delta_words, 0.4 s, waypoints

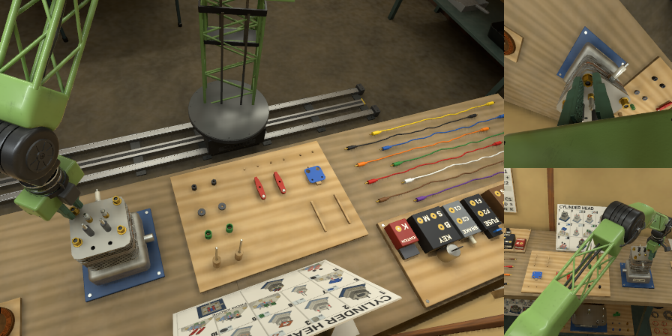R -327 671 287, 0 100 0, 34 0 94, 17. Base. Camera 864, 8 85 53, 100 -9 0

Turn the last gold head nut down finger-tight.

R right 0 ccw 38 B500500500
